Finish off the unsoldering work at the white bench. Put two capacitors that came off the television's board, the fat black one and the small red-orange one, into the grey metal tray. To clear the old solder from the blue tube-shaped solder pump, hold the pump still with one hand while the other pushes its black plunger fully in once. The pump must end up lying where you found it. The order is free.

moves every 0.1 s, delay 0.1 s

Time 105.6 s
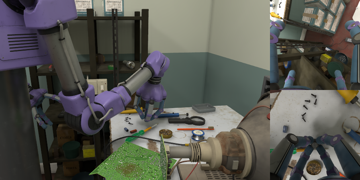C517 R515608488486598514599514500018t500481678i518500678m500519678r481500678 L392623532577564491469524408195t500610679i610500679m500390679r390500679

R502497502501502500500t500507497r511500495
R506492506502505500500m500489494
R514485513505511500500i491500495r511500494
R523479522508518500500i490500495r512500494
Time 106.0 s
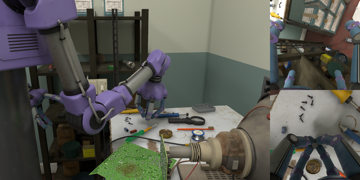C517 R517606490487598516599514496018t500482678i518500678m500519678r481500679 L392623532577564491469524408195t500610679i610500679m500390679r390500679

R530475528511523501500m499488494
R534475532513526502500
R538477533514527502500
R541480533513527501500
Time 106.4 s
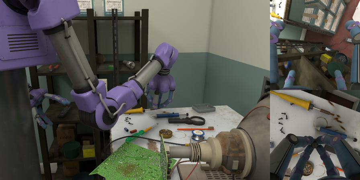C517 R530596503494594535592519465018t500481679i518500678m500519678r481500679 L392623532577564492469525408195t500610679i610500679m500390679r390500679

R543485533512528501500
R545491533511528502500
R548499533509529502500
R550508533507530503500
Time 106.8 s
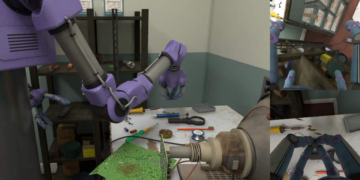C517 R549590517507587548571530436018t500481679i518500678m500519678r481500679 L392623532576564492469525408195t500610679i610500679m500390679r390500679

R549515534506530503500
R548519534504530504500
R545519532503528504500
R540516528503526504500
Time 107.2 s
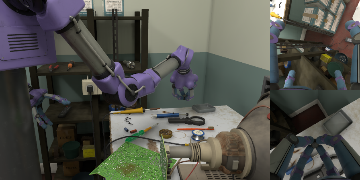C517 R573598533522586546531539413018t500481679i517500678m500519678r481500679 L392623532576564492469525408195t500610679i610500679m500390679r390500679

R536513524503525504500
R535509520503524503500
R534505517504523503500
R525503511504517502500
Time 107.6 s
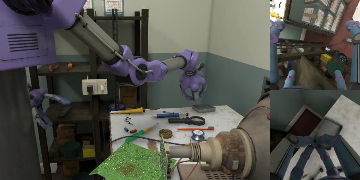C517 R588602541532586541497544410018t500481679i517500678m500519678r481500679 L392623532576564492469525408195t500610679i610500679m500390679r390500679

R515503506503511501500
R506503502
R502501501
hold
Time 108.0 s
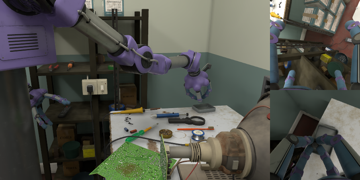C517 R593602543534585540488546412018t500481679i517500678m500519678r481500679 L392623532576564492469524408195t500610679i610500679m500390679r390500679

hold
hold
R500504499
R501509498
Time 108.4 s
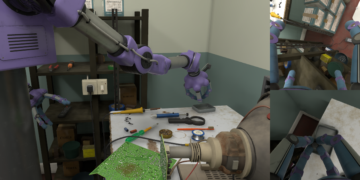C517 R592603543535585540488546412018t500481679i517500678m500519678r481500679 L392623532577564491469524408195t500610679i610500679m500390679r390500679

R501516497
R500519498t499507496i491500495r513500493
R499518499
R500512500
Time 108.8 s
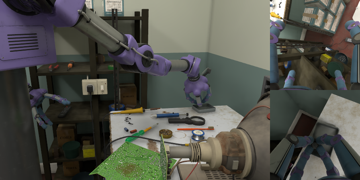C517 R592609542535585540488546412018t500482678i518500678m500519678r481500678 L392623532577564492469525408195t500610679i610500679m500390679r390500679

R500507500
R500504500t500505498i493500497m499491496r510500495
R500502500t500502499i498500499m500497498r503500498
R500499501t500499500i501500500m500501500r499500500
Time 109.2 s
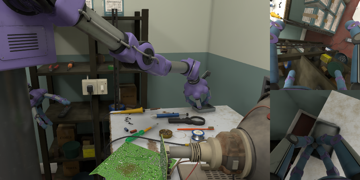C517 R593612542535585540488546412018t500481679i518500678m500519679r481500679 L392623532577564491469524408195t500610679i610500679m500390679r390500679

R500498500t500497500i503500500m500503500r497500500
Rt500496500i504500500m500504500r496500500
hold
Ri503500500
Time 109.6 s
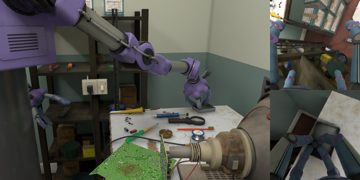C517 R593612542535585540488546412026t500477679i521500678m500523679r477500679 L392623532577564491469524408195t500610679i610500679m500390679r390500679

Rt500499500i502500500
Rm500501500r499500500
Ri501500500
R500498500
R500496500
R498489500500499500500
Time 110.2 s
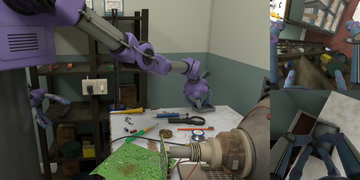C517 R593611542535585540488546412028t500476679i523500678m500524679r476500678 L392623532577564491469524408195t500610679i610500679m500390679r390500679

R494480500499497500500t500499500i501500500r499500500
R486474498497492499500t500488500i512500500m500512500r488500500
R477475495496487498500t500482500i518500500m500517500r482500500
R470477491496484497500t500485500
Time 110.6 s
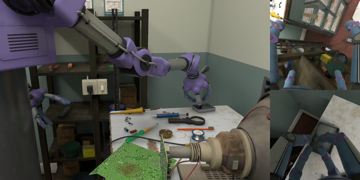C517 R590604541533585540493545411033t500473679i526500678m500526679r474500678 L392623532577564491469524408195t500610679i610500679m500390679r390500679

R466478485496482496500
R464479479497480496500
R461481473498479497500
R458484469498478497500
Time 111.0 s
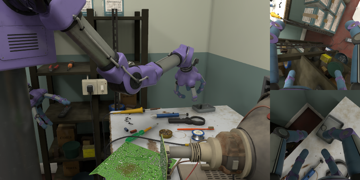C517 R576594536528586544519540410062t500459679i541500678m500541679r459500678 L392623532577564491469524408195t500610679i610500679m500390679r390500679

R454488466499478497500
R451492463500477497500
R449497461501476498500
R448501462501477499500
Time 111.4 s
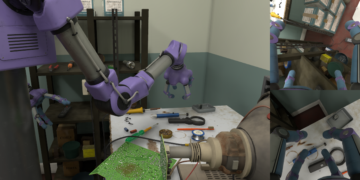C517 R556588522519584550548536420063t500459679i542500678m500541679r458500679 L392623532577564491469524408195t500610679i610500679m500390679r390500679

R448505463500477501500
R448509464499477502500
R449512464498477502500
R449514463498477502500
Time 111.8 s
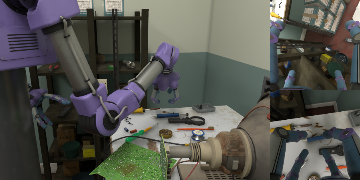C517 R534590506504584554572536440063t500459679i542500678m500541679r458500679 L392623532577564491469524408195t500610679i610500679m500390679r390500679

R450516463497476503500
R451517462496475503500
R454517462495475502500
R457517462495475501500
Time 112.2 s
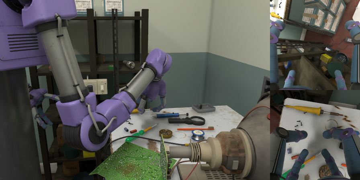C517 R509596489483586548589534469063t500459679i542500678m500541679r458500679 L392623532577564491469524408195t500610679i610500679m500390679r390500679

R466516469496479500500
R478515479497485500500
R489510489498492501500
R496505496
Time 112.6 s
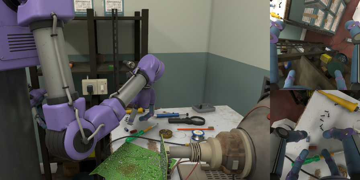C517 R497602478474588539594532490063t500459679i542500678m500541679r458500679 L392623532577564491469525408195t500610679i610500679m500390679r390500679

hold
hold
hold
R500501500499499500500
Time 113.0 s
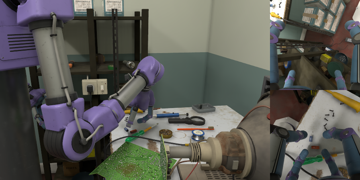C517 R496603477472588537594533492063t500459679i542500678m500541679r458500679 L392623532577564492469524408195t500610679i610500679m500390679r390500679

R500503501497499501500
R499506503493499501500
R499509504490498501500
R498514505491498501500
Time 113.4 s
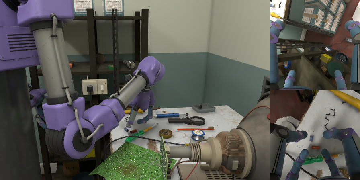C517 R496605477470590531594534492063t500459679i542500678m500541679r458500679 L392623532576564492469525408195t500610679i610500679m500390679r390500679

R499520504493498500500
R499519502
R500514501
R500508500
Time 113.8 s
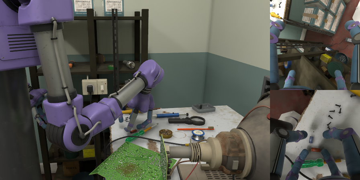C517 R495612478469592523594534491063t500459679i542500678m500541679r458500679 L392623532576564492469524408195t500610679i610500679m500390679r390500679

R500504500
R500502500t500503499i496500499m500495499r504500499
R501503498t500504498i495500498m500494498r506500498
Rt500505499i494500498m500494498r506500498
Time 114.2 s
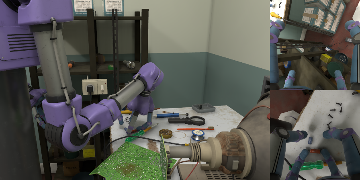C517 R495614478469592523594533491059t500460678i540500678m500539678r460500678 L392623532577564492469525408195t500610679i610500679m500390679r390500679

R501501498t500502499i497500499m500497499
Rt500502500i497500500m500497500r503500500
R502501499i499500500m500499500r501500500
R501501499t500501502i500500502m500500502r500500502
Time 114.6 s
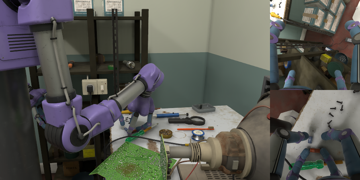C517 R496615477469592523594533491051t500464677i536500677m500534677r465500677 L392623532577564491469524408195t500610679i610500679m500390679r390500679

R501501499t500501502i500500502m500500502r500501502
Rt500502501i499500502r501501502
Rt500500499i500499500m500501501r500501500
R500501500t500503498i496500498m499497498r504501498
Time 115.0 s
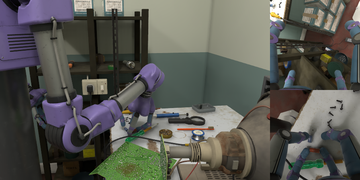C517 R496615477469592523594533491048t500465679i535500679m501533678r465499679 L392623532577564491469525408195t500610679i610500679m500390679r390500679

Ri495500498m499496498r505501498
Rt500504499i495500498m499495498r506501498
hold
Ri498500499m499496499
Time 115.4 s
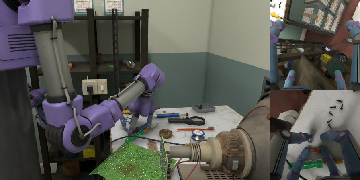C517 R496615477469592523594533491043t500468677i531500677m501531677r468499677 L392623532577564491469524408195t500610679i610500679m500390679r390500679

hold
hold
hold
hold
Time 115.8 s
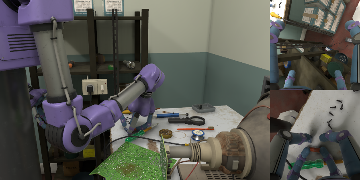C517 R496615477469592523594533491041t500469677i530500676m502530677r468498677 L392623532577564491469524408195t500610679i610500679m500390679r390500679

hold
hold
hold
hold
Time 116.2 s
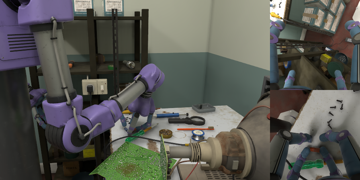C517 R496615477469592523594533491041t500469677i530500676m502530677r468498677 L392623532577564491469524408195t500610679i610500679m500390679r390500679

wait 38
R500497500
R500494500
R500490500
R500486500
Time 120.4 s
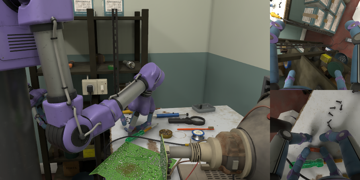C517 R496613477469592523594533491041t500469677i530500676m502530677r468498677 L392623532577564491469524408195t500610679i610500679m500390679r390500679

R500486500
R500489500
R500494500
hold
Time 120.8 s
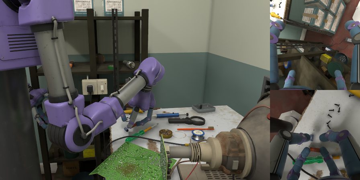C517 R496608477469592523594533491041t500469677i530500676m502530677r468498677 L392623532577564491469524408195t500610679i610500679m500390679r390500679

hold
hold
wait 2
R504495503501502500500
R510489508502504499500
